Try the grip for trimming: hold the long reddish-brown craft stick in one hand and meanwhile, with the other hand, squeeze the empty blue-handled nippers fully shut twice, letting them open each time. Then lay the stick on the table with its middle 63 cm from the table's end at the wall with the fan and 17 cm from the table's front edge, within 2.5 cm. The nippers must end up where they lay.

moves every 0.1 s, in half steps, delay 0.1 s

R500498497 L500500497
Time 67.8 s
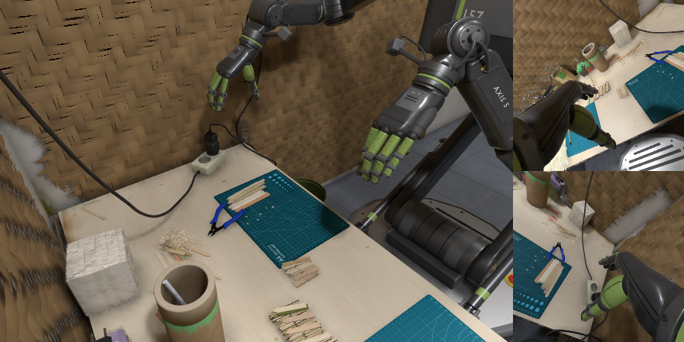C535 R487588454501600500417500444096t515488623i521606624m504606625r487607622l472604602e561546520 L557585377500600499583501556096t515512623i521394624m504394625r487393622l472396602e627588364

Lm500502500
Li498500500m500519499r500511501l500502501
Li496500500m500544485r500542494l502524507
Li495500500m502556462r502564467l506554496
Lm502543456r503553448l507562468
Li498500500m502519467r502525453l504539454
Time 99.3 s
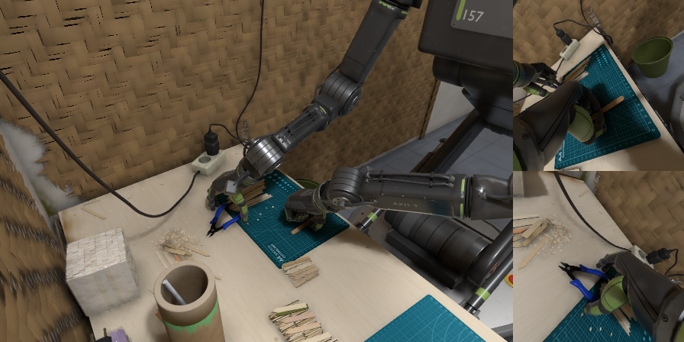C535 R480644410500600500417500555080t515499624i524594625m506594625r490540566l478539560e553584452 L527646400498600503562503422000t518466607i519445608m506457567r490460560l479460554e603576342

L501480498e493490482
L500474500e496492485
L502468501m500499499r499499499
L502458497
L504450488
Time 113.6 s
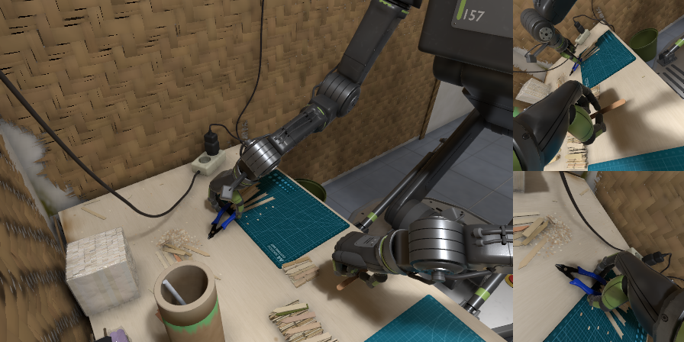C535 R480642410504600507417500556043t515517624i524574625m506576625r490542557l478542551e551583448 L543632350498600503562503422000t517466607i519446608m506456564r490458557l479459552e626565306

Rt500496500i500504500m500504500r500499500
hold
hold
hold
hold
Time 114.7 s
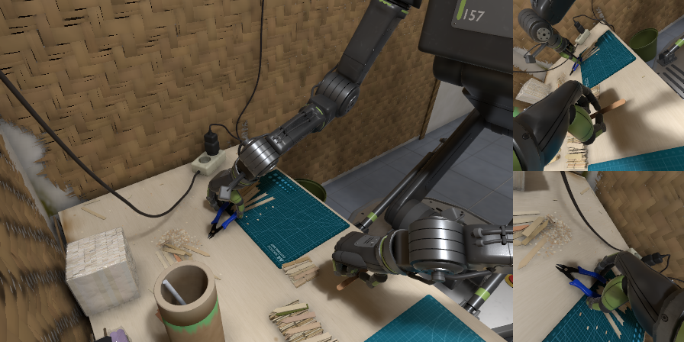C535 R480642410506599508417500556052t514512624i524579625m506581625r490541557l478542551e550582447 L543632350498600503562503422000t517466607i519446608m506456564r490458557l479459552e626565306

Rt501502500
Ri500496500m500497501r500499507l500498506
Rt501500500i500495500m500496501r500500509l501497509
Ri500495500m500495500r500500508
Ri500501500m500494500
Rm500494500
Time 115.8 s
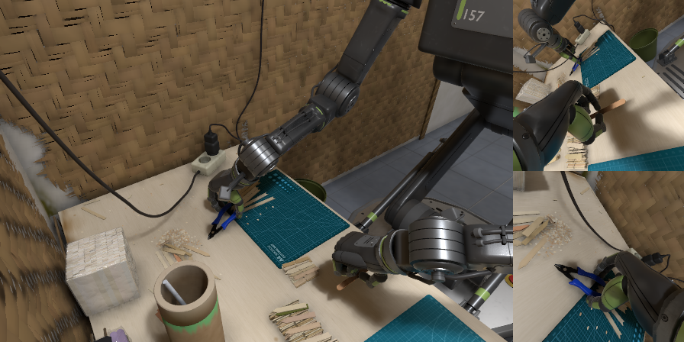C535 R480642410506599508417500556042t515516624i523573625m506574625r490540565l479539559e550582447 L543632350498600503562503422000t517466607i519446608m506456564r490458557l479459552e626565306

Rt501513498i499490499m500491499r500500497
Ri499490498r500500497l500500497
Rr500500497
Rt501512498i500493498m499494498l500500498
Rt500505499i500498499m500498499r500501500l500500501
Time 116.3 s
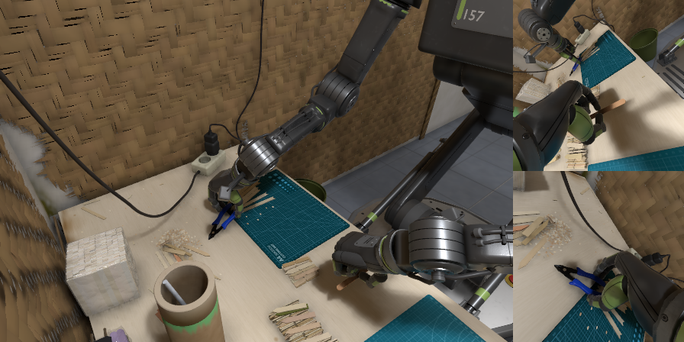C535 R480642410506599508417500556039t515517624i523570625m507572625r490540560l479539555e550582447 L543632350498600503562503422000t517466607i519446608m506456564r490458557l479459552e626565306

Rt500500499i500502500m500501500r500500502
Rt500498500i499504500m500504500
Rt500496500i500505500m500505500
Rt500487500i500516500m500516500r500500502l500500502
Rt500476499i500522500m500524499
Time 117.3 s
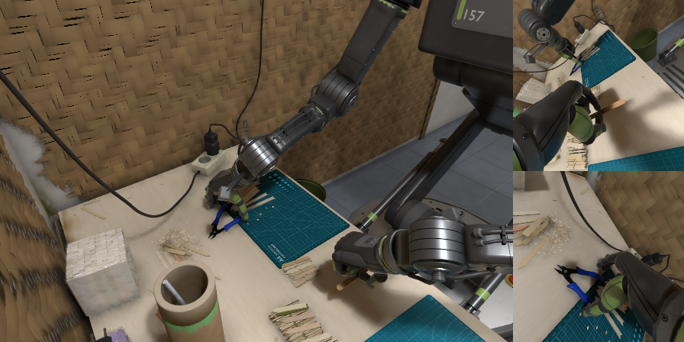C535 R480642410506599508417500556087t515495624i523596625m507597626r491540564l479539559e550582447 L543632350498600503562503422000t517466607i519446608m506456564r490458557l479459552e626565306

hold
hold
R502500501498500503500
R502502501496500505500
R503504502495500504500
R503504502492500504500
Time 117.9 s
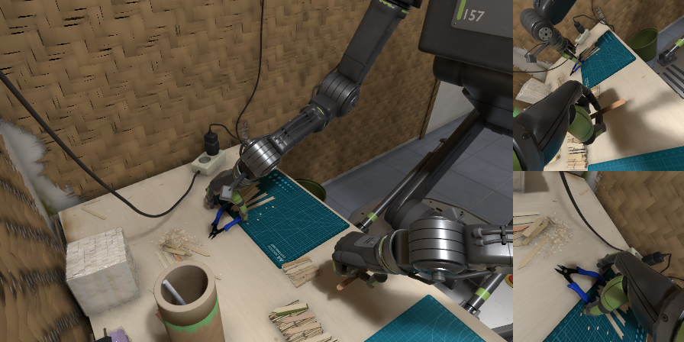C535 R480642410504600507417500556084t515497624i523596625m507597625r490540566l478539559e550583448 L543632350498600503562503422000t517466607i519446608m506456564r490458557l479459552e626565306

R502504504492500504500
R500504503494500505500
R500502503494500505500
hold
R502500501
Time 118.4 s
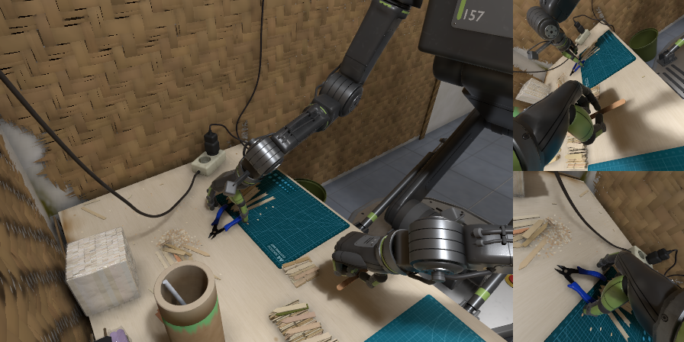C535 R480644410500600500417500556084t515497624i523596625m507597625r490540566l478539559e553584451 L543632350498600503562503422000t517466607i519446608m506456564r490458557l479459552e626565306

hold
hold
R500490500 L500508500
R502480501 L502522501
R503468502 L502540501
R505458504 L502554501
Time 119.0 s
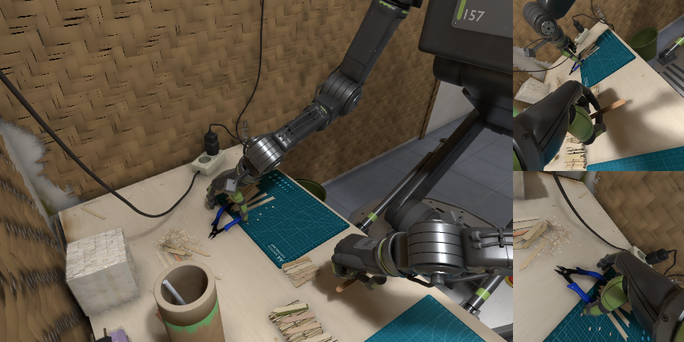C535 R480642410500600500417500556084t515497624i523596625m507597625r490540566l478539559e553584452 L543634349498600503562503422000t517466607i519446608m506456564r490458557l479459552e626566307

R511442508 L502550501
R524428515e504502531 L500538503
R533426522e507502538 L502526501
R540436527 L502518501
R536452525 L500510500
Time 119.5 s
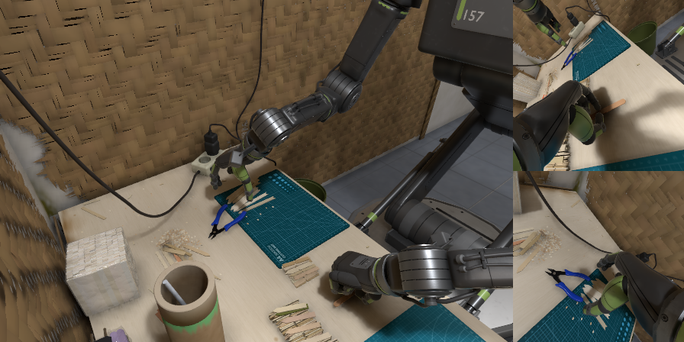C535 R484627413500600500417500556084t515497624i523596625m507597625r490540566l478539559e554585458 L543646350498600503562503421000t517466607i519446608m506456564r490458557l479459552e624570312

R528466519 L500508500
R516480509
R506492505
hold
hold
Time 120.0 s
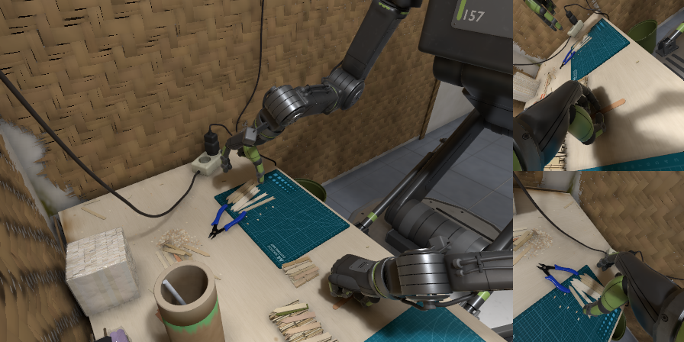C535 R490619417500600500417500555084t515497624i523596625m507597625r490540566l478539559e557585463 L543648350498600503562503422000t517466606i519445608m506456564r490458557l479459552e624571313

Li500503499
Lt500499499i500501499
Lt500501500i500499500
Lt500503500i500497500
Lt500505500i500495500
Lt500509501i499487500m500501504r500501502l500501502
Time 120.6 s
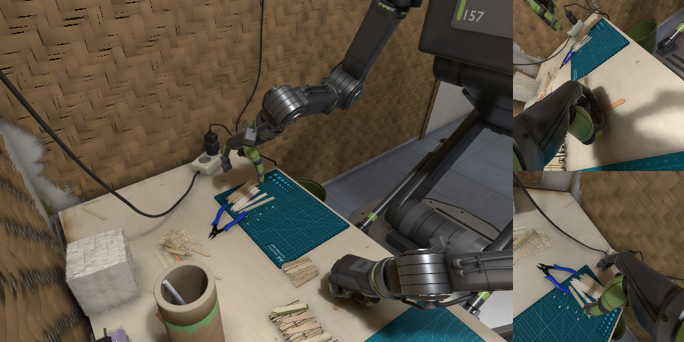C535 R490619417500600500417500556084t515497624i523596625m507597625r490540566l478539559e557585463 L543648350498600503562503422001t517467606i519445608m506456564r490458557l479459552e624571313

Lt500508501i498487499m500500506r500501504l500501503
Lt500508502i499493500m500500506
Lt500505500i499499500m500500506
Lr500500502l500500502
Lm500500503r500500502
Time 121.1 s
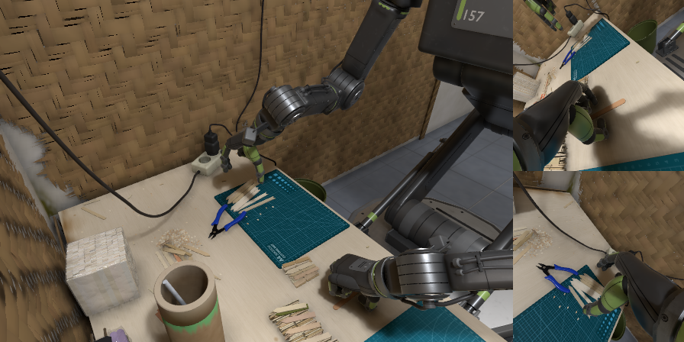C535 R490619417500600500417500556084t515497624i523596625m507597625r490540566l478539559e557585463 L543648350498600503562503422017t517476607i518432608m506456571r490459561l478460555e624571313

L501492498
L501484498r500500502l500500502
L502470501t500496500r500500502
L504460501t500495500r500500502
L513444502l501500501
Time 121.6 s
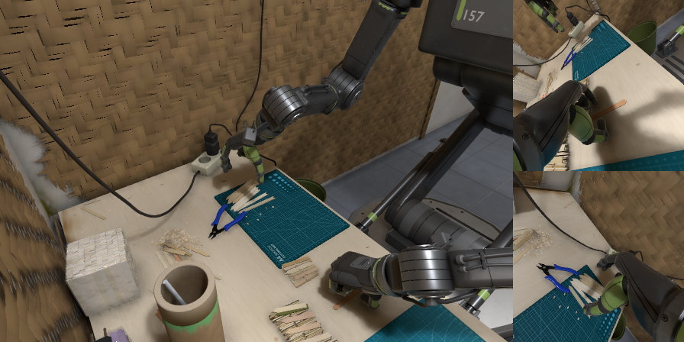C535 R490619417500600500417500556084t515497624i523596625m507597625r490540566l478539559e557585463 L544645350498600503562503422018t517478606i517433608m506456574r490459564l478460558e625570312

L524430505r500501501e526472462
L538428509r500501501
L550434510l500501501
L549448512
L538462509
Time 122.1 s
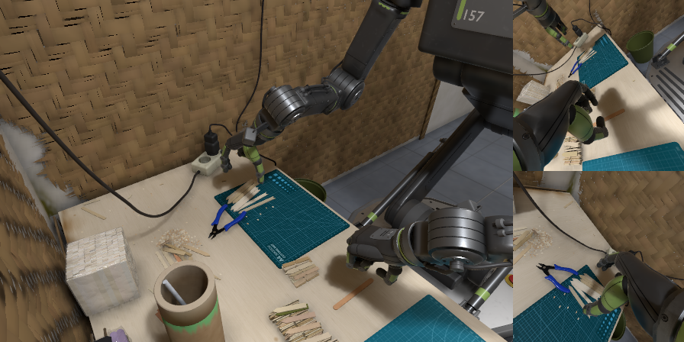C535 R490619417500600500417500556084t515497624i523596625m507597625r490540566l478539559e557585463 L551628351498600502562503422013t517473606i517433608m506456574r490460566l479461559e633564303

L521478506
hold
L502498501
hold
hold
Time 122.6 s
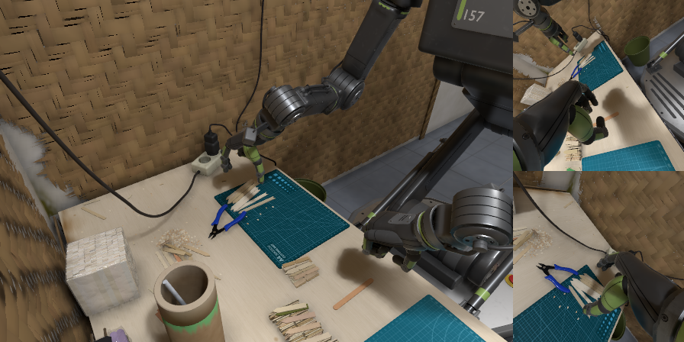C535 R490619417500600500417500556084t515497624i523596625m507597625r490540566l478539559e557585463 L556623353498600503562503422013t517473606i517433608m506456574r490460566l478461560e637562300

hold
hold
hold
hold
hold
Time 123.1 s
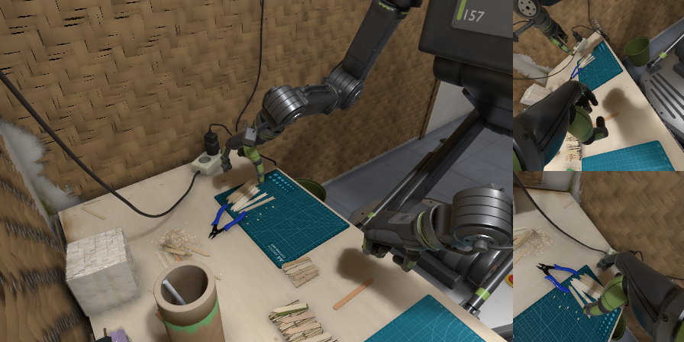C535 R490619417500600500417500556084t515497624i523596625m507597625r490540566l478539559e557585463 L557623353498600503562503422013t517473606i517433608m506456574r490460566l478461560e637562300

done
